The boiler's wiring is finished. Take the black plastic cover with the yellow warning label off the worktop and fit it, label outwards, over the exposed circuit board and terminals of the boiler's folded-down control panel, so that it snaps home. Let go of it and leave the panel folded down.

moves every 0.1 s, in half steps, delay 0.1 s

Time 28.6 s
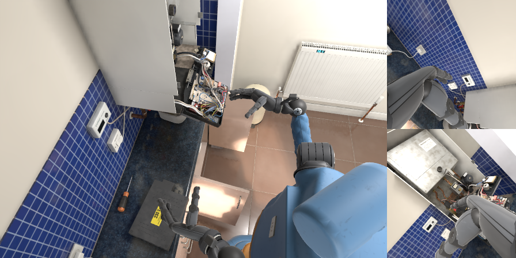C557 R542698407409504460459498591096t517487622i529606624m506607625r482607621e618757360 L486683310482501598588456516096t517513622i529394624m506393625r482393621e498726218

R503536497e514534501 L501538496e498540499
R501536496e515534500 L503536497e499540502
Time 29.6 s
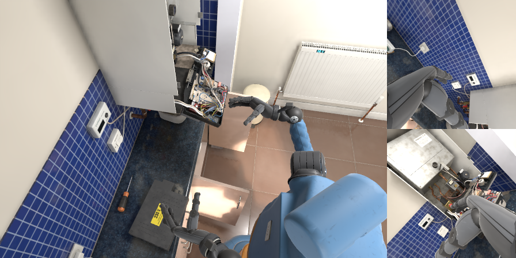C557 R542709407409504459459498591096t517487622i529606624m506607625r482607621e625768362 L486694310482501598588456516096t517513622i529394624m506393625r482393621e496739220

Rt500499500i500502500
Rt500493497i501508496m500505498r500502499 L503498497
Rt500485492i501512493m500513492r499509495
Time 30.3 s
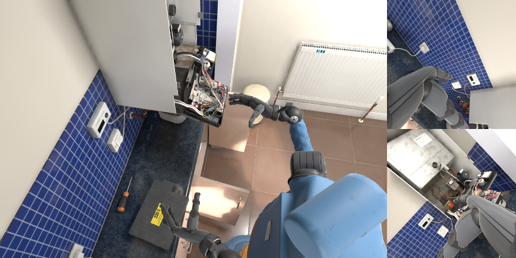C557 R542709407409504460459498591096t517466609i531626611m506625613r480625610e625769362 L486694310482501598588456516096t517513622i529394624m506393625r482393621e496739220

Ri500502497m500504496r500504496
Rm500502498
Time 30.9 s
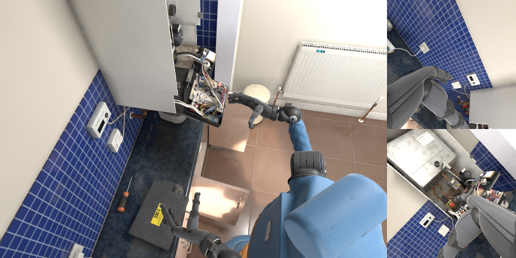C557 R541710406410505457457495590096t517466609i531626609m506629609r480628606e624769362 L486694310482501598588456516096t517513622i529394623m506393625r482393621e496739220

R471506476519484501500t500499499i500501500m500499501
R459510467525480501500i500501500m500500501
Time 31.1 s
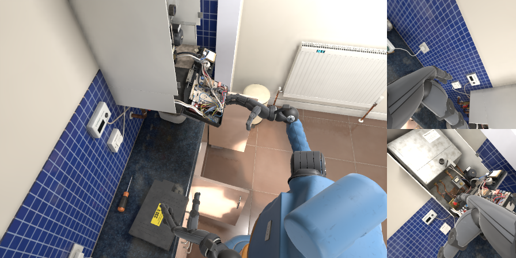C557 R538711404412507453452489587096t517470611i531625610m506627610r480628607e623769363 L486694310482501598588456516096t517513622i529394624m506393625r482393621e496739220

R453516460528480500500
R451524457529480498500
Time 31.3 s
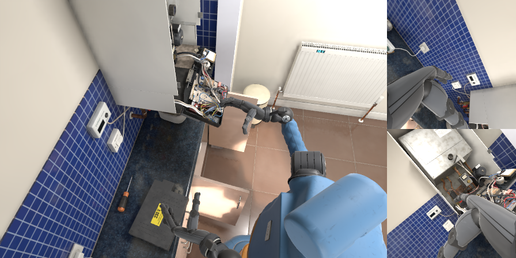C557 R533712400416512446445480581096t517467609i531626609m506628610r480628607e621770364 L486694310482501598588456516096t517513622i529394624m506393625r482393621e496739220

R445532454529482498500
R441538453529484497500
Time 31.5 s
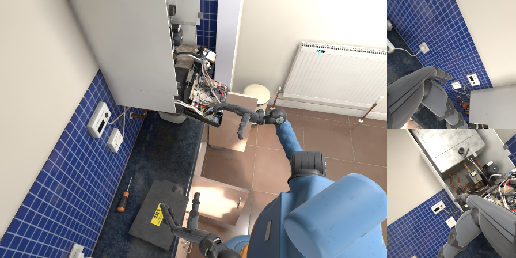C557 R527716395421519442439472574096t517466608i531627609m506628610r480628607e618770365 L486694310482501598588456516096t517513622i529394624m506393625r482393621e496739220

R439546452530486495500
R437554453529488492500
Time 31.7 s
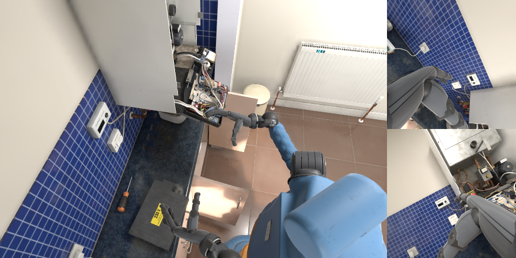C557 R520721390425527440434465567096t517466608i531627609m506628610r480628607e615771365 L486694310482501598588456516096t517513622i529394624m506393625r482393621e496739220

R435558457528490490500
R438562462528492490500
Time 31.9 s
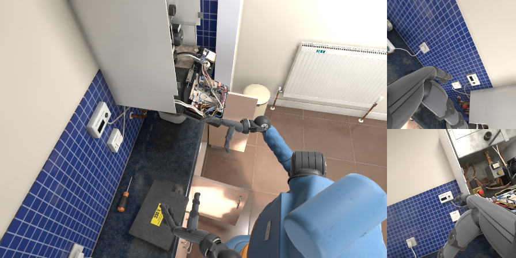C557 R513728385428536440430460559096t517466608i531627609m506628610r480628607e613772365 L486694310482501598588456516096t517513622i529394623m506393625r482393621e496739220

R438566467526492489500e470506499
R439568469527494487500e466506499
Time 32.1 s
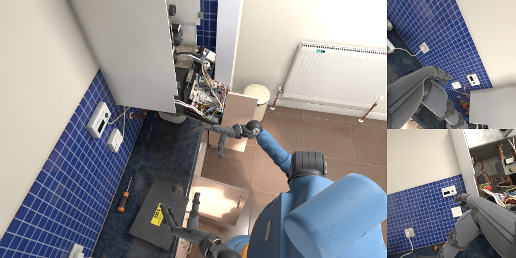C557 R506736381432545442427457553096t517466608i531627609m506628610r480628607e611772366 L486694310482501598588456516096t517513622i529394624m506393625r482393621e496739220

R438570471525496486500
R439570474523496485500
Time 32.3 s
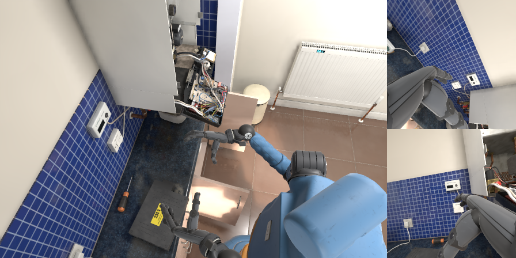C557 R499745378436554445423456546096t517466608i531627609m506628610r480628607e607773366 L486694310482501598588456516096t517513622i529394624m506393625r482393621e496739220

R441570476523496485500
R439572480523496485500
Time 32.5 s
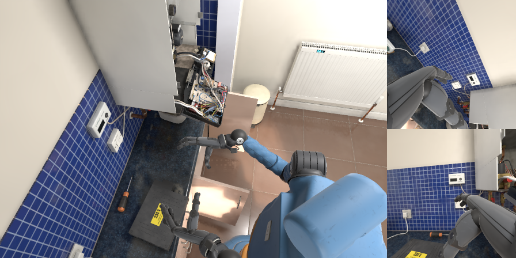C557 R492753375440562449420456541096t517466608i531627609m506628610r480628607e603773366 L486694310482501598588456516096t517513622i529394623m506393625r482393621e496739220

R438572482524496484500
R438570484524496482500
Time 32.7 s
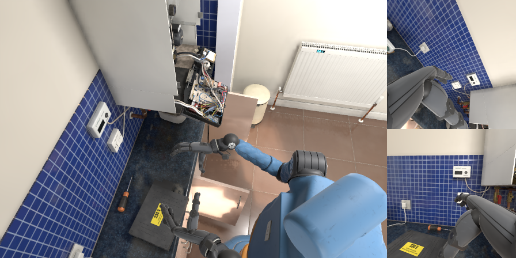C557 R485762373445569454417458536096t517466608i531627609m506628610r480628607e599774367 L486694310482501598588456516096t517513622i529394624m506393625r482393621e496739220

R437570486523496481500
R436572488523494481500e434498498
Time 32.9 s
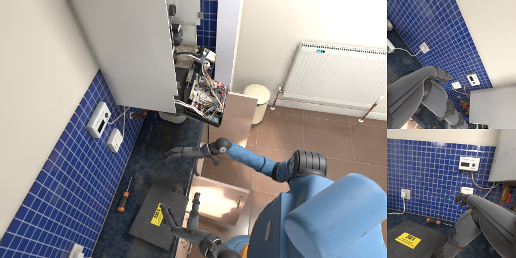C557 R478771372451577460413461530096t517466608i531627609m506628610r480628607e593774368 L486694310482501598588456516096t517513622i529394624m506393625r482393621e496739220

R436572488523494481500e431496496
R436572488523494481500e430492498
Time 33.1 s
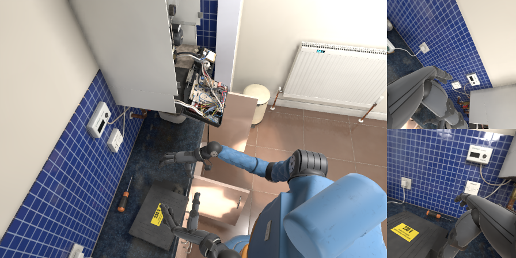C557 R470780371458584465410465525096t517466608i531627609m506628610r480628607e586773368 L486694310482501598588456516096t517513622i529394624m506393625r482393621e496739220

R442570488523494481500
R449562488520494482500
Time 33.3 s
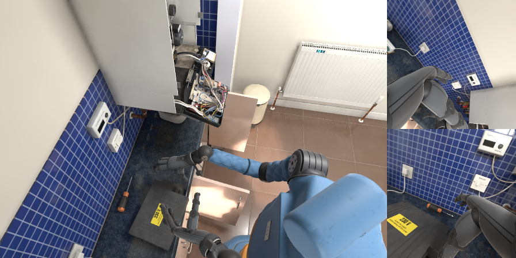C557 R463788370466590472407470519096t517466608i531627609m506628610r480628607e578773367 L486694310482501598588456516096t517513622i529394624m506393625r482393621e496739220

R456550491517496485500
R464540492513496488500
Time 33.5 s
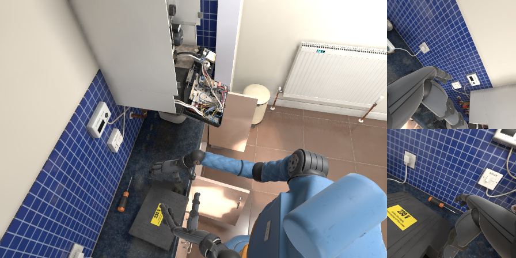C557 R458795369473594478404476515096t517466608i531627609m506628610r480628607e571771367 L486694310482501598588456516096t517513622i529394624m506393625r482393621e496739220

R474532494510498491500
R482522497509498495500
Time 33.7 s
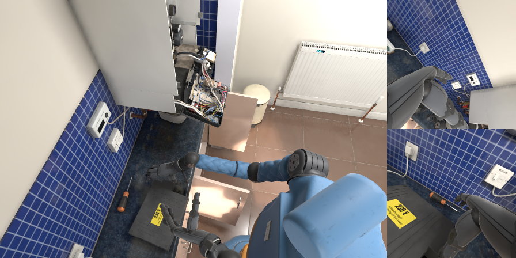C557 R454800369477596482403479513096t517466608i531627609m506628610r480628607e566770366 L486694310482501598588456516096t517513622i529394624m506393625r482393621e496739220

R489512496505498498500
R497502497503500499500
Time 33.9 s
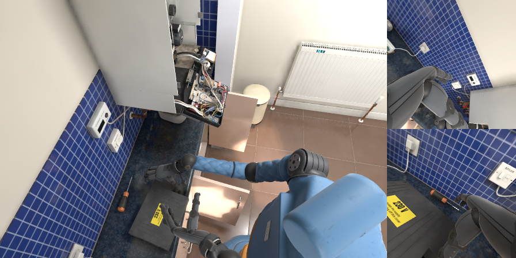C557 R452803369479597484403481511096t517466608i531627609m506628610r480628607e563769366 L486694310482501598588456516096t517513622i529394623m506393625r482393621e496739220

hold
hold
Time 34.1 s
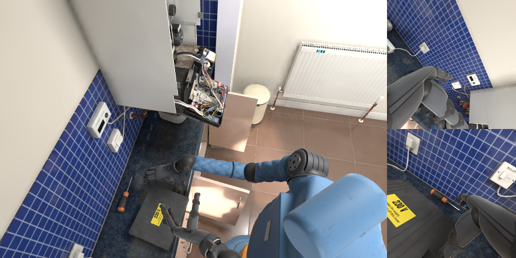C557 R452803368479597485402481511096t517466608i531627609m506628610r480628607e562768365 L486694310482501598588456516096t517513622i529394624m506393625r482393621e496739220

R503498499
hold
R502500490
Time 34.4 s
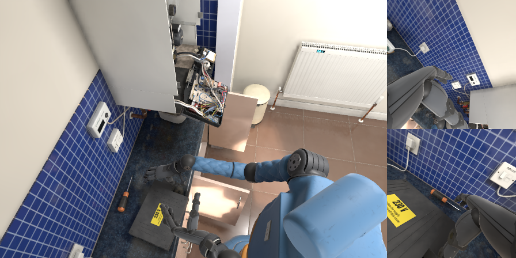C557 R452803368479597485402481511096t517466608i531627609m506628610r480628607e562768365 L486694310482501598588456516096t517513622i529394624m506393625r482393621e496739220

R502504484
R504514480
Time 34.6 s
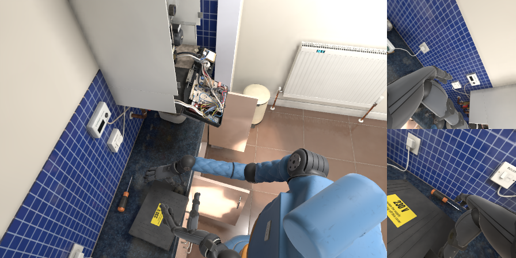C557 R452804367479597485402481511096t517466608i531627609m506628610r480628607e562769365 L486694310482501598588456516096t517513622i529394624m506393625r482393621e496739220

R504524480
R503530488
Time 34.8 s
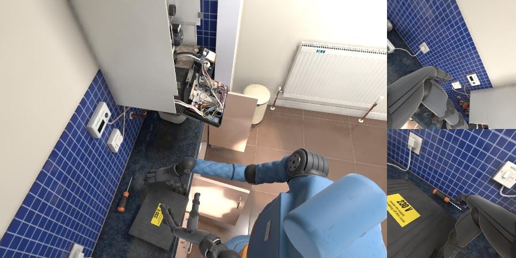C557 R452806365479597485402481511096t517466608i531627609m506628610r480628607e562769364 L486694310482501598588456516096t517513622i529394624m506393625r482393621e496739220

R501534496
R503532499
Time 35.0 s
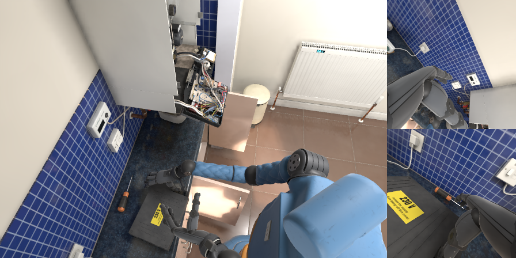C557 R452810364479597485402481511096t517466608i531627609m506628610r480628607e563770362 L486694309482501598588456516096t517513622i529394624m506393625r482393621e496739220

R503526497
R503520497
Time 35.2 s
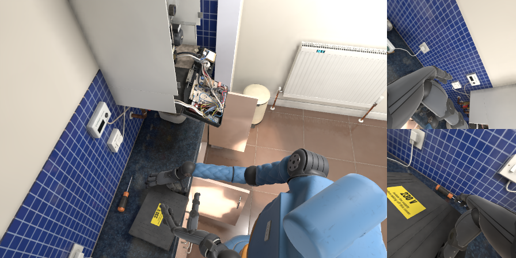C557 R452814364479597485402481511096t517466608i531627609m506628610r480628607e563770362 L486694310482501598588456516096t517513622i529394624m506393625r482393621e496739220

R503516499
R503512499
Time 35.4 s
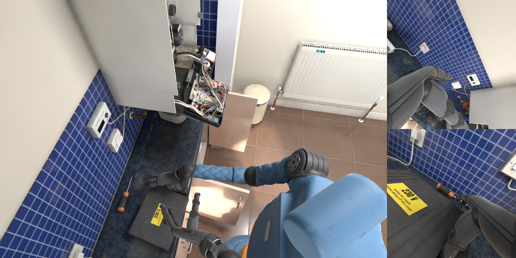C557 R452816364479597485402481511096t517466608i531627609m506628610r480628607e563770362 L486694310482501598588456516096t517513622i529394624m506393625r482393621e496739220

R501506498
R501502498e496496509
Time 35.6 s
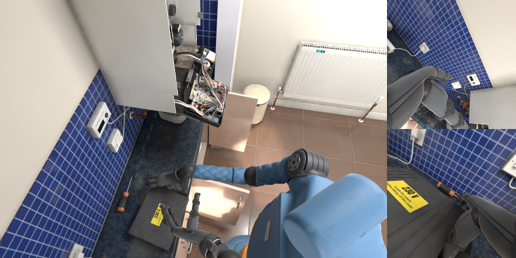C557 R452818364479597485402481511096t517466608i531627609m506628610r480628607e563770361 L486694310482501598588456516096t517513622i529394623m506393625r482393621e496739220

Re496496509
hold
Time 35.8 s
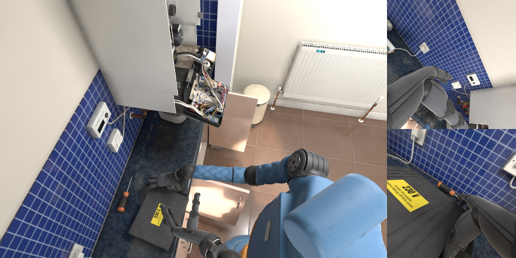C557 R452818364479597485402481511096t517466608i531627609m506628610r480628607e562770362 L486694310482501598588456516096t517513622i529394624m506393625r482393621e496739220

R503496499t500503502i500498502m500497502r500497503
Rt500506507i499492507m500492507r501491507
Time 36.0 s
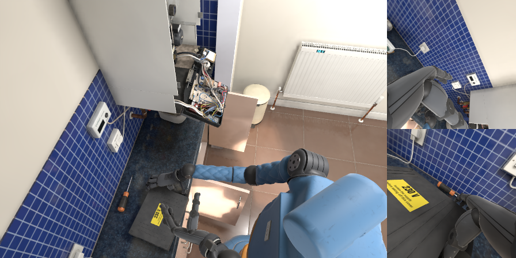C557 R452818364479597485402481511096t517466608i531627609m506628610r480628607e563770363 L486694310482501598588456516096t517513622i529394624m506393625r482393621e496739220

Rt500512508i499488509m500488509r501487509
Rt500513508i499489508m500488509r501487509
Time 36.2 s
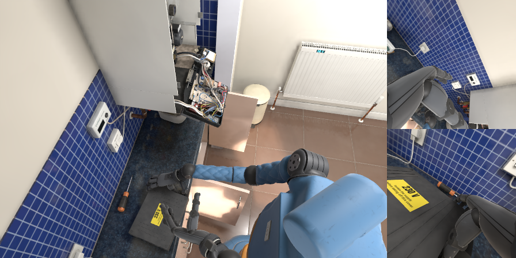C557 R452818364479597485403481511096t517471613i531623613m506623615r480622612e563770363 L486694310482501598588456516096t517513622i529394623m506393625r482393621e496739220

Rt500504503i500501499m500487508r501488507
Rt500496498i500501498m500488506r501488505
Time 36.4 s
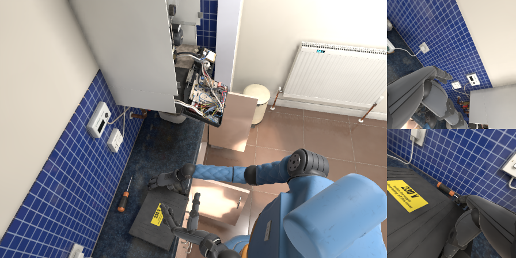C557 R452817364479597485403480512096t517475616i531622615m506615620r481614617e563770363 L486694310482501598588456516096t517513622i529394623m506393625r482393621e496739220

Rm500487503r501488503
Rt499508503i499487506m500498499r500501500
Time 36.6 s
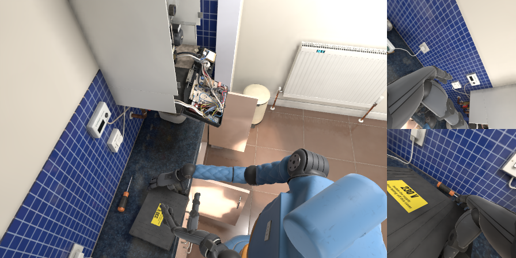C557 R452818364479597485403480512096t517472615i531622613m506610624r482606620e563770362 L486694310482501598588456516096t517513622i529394624m506393625r482393621e496739220

Rt499528511i499480509m500498499r499507499
Rt499540512i498476509m500494500
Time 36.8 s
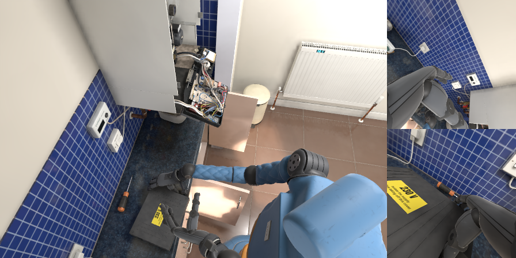C557 R452818364479597485403481511096t517474616i530618616m506609623r482606620e563770363 L486694310482501598588456516096t517513622i529394623m506393625r482393621e496739220

Rt500533509i499478508m500491501r500494502
Ri498474509m500488502
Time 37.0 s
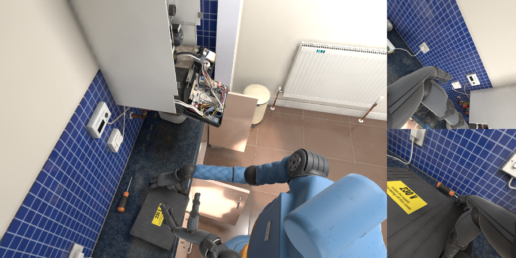C557 R452817364479597485403481512096t516484620i530619616m506610622r482611620e563770362 L486694309482501598588456516096t517513622i529394624m506393625r482393621e496739220

Ri498472509m500486502r501492502
Ri498473509r500495502
hold
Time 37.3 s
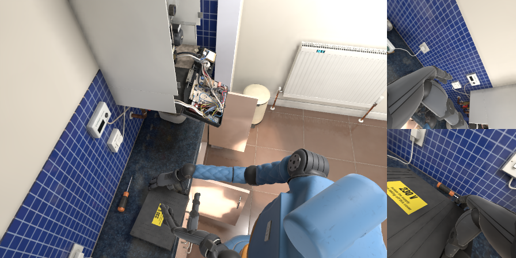C557 R452817364479597485403480512096t516483620i530618616m506610623r482608621e563770362 L486694309482501598588456516096t517513622i529394624m506393625r482393621e496739220

hold
R503492499
R504480500
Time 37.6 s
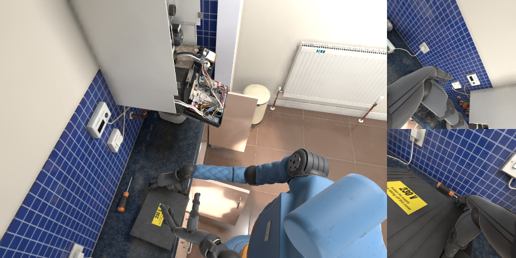C557 R452817364479597485403480512096t516483620i530618617m506610623r482608621e563770362 L486694309482501598588456516096t517513622i529394624m506393625r482393621e496739220

R504460501t502527506i498474508r500495501
R506444502
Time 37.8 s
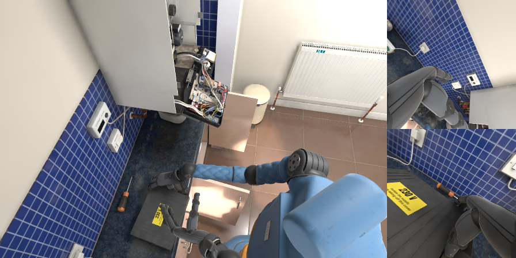C557 R452815364479597485403481511096t516483620i530618617m506609623r482608621e563770363 L486694310482501598588456516096t517513622i529394624m506393625r482393621e496739220

R510430506500498500500
R513422510502496501500t504526507i498476507r499499501
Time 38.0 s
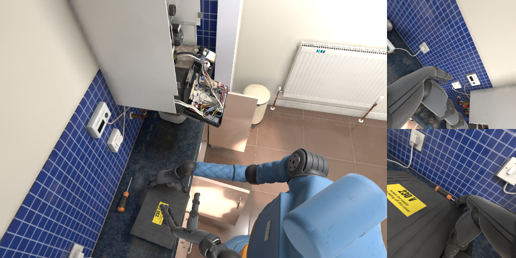C557 R453808365479597486402481511096t515484620i530617617m506609623r482607621e564770364 L486694310482501598588456516096t517513622i529394624m506393625r482393621e496739220

R517418511
R519422512501498503500i499476507r499498501
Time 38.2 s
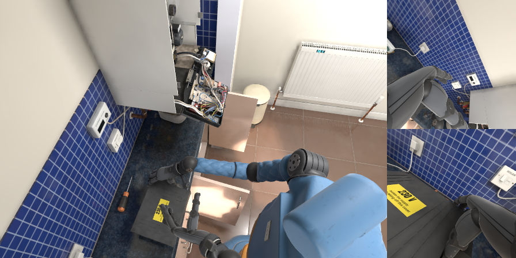C557 R455800366479597487402480509096t515483620i530616617m506608623r482608621e565769366 L486694310482501598588456516096t517513622i529394624m506393625r482393621e496739220

R517438511501496503500t505527507i499477507r499494501
R513458510i499477507r499494501
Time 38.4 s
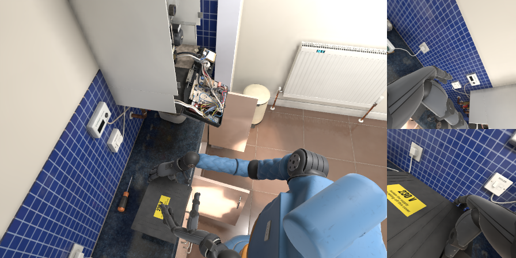C557 R456792368478597487403479508096t516482620i530617617m506609623r482608621e566769369 L486694310482501598588456516096t517513622i529394624m506393625r482393621e496739220

R507476503i499477507r499495501
Ri499476507r499502500
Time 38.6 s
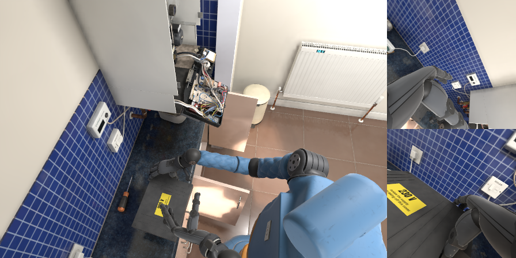C557 R458788369478597487403479507096t517483620i530617617m506608623r482606621e566768371 L486694310482501598588456516096t517513622i529394624m506393625r482393621e496739220

Ri499476507r498503500
Ri499477507r499499501
Ri499477507r499493502
Ri499477507r499493502
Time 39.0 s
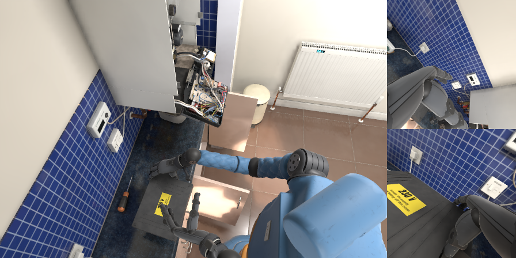C557 R458788369478597487402479507096t517483620i530617617m506609623r482609621e566768371 L486694310482501598588456516096t517513622i529394624m506393625r482393621e496739220

R503494497i499477507r499495501
R503492497i499477507r499496501
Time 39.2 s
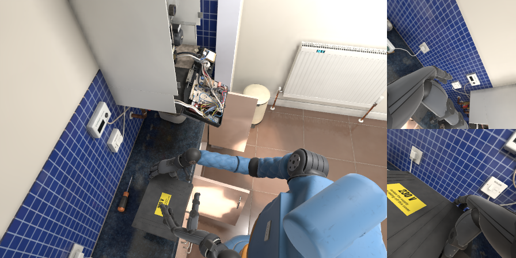C557 R458788369478597487402479507096t517483620i530617617m506608624r482607621e566768371 L486694310482501598588456516096t517513622i529394624m506393625r482393621e496739220

Ri499477507r499497501
Ri499477507r498498501
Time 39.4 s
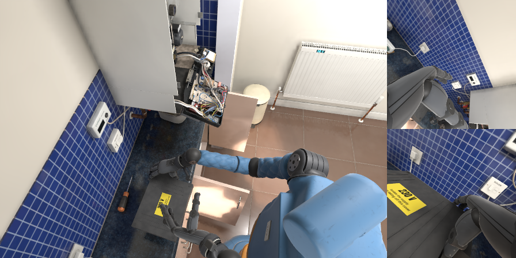C557 R458788369478597487402479507096t517483620i530617617m506608624r482606621e566768371 L486694310482501598588456516096t517513622i529394624m506393625r482393621e496739220

Ri499477507r498497501
Ri499477507r499496501
R503488499t503526507i499477507r499495501
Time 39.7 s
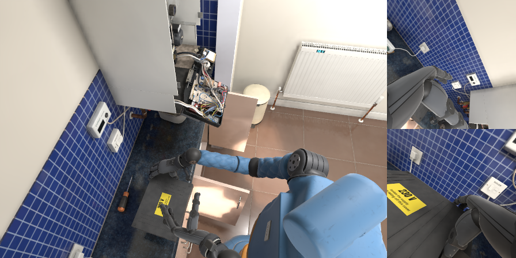C557 R458788369478597487402479507096t517483620i530617617m506608624r482607621e566768371 L486694310482501598588456516096t517513622i529394624m506393625r482393621e496739220

R504474500i499477507r498496501
R510456502i499478507r498498501
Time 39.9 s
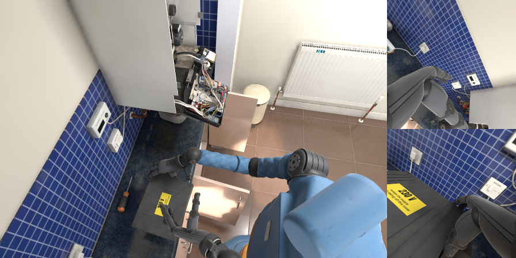C557 R458786369478597487402479507096t517482620i530617617m506608624r482606621e566768371 L486694310482501598588456516096t517513622i529394624m506393625r482393621e496739220

R514442508499498502500t503527507i499478507r498499501
R523428513501496503500i499478507r498497501
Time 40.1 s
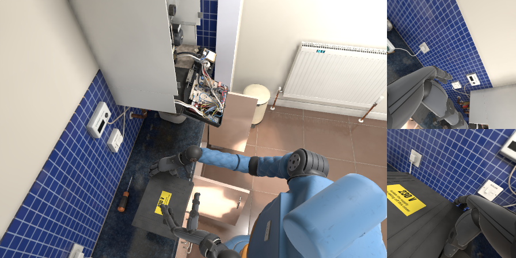C557 R459781369478597487403479507096t517481619i530617617m506609624r482607621e566767372 L486694310482501598588456516096t517513622i529394624m506393625r482393621e496739220

R532414521503496503500i499478507r498494502
R541408527503496503500i499478507r498494502
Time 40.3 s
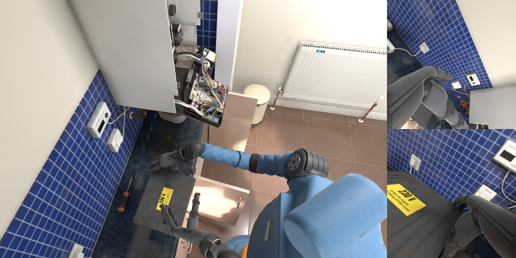C557 R462773371477597488403478505096t517483620i530617617m506609624r482607621e566766375 L486694310482501598588456516096t517513622i529394624m506393625r482393621e496739220

R545408529505494504500i499478507r498495501
R546410529505494504500t502526507i500478507r498495501e508478535
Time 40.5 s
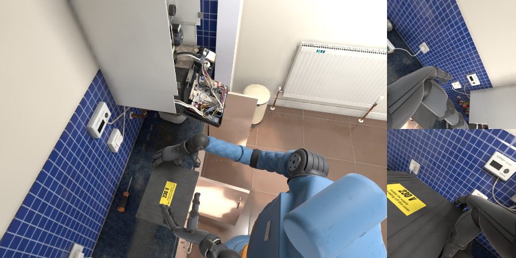C557 R466763375476596490403476503096t517483620i530617617m506608624r482607621e567763380 L486694310482501598588456516096t517513622i529394624m506393625r482393621e496739220

R550412531505496504500i500478507r498496501
R552414531504496506500t502526507i500478507r498498501
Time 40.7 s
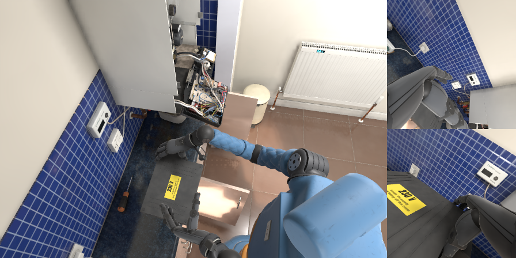C557 R471754379474596492403474500096t517481620i530617617m506609624r482606621e568761384 L486694310482501598588456516096t517513622i529394624m506393625r482393621e496739220

R552416531504496506500i500479507r498498501
R551416533505496504500i500479507r498496501
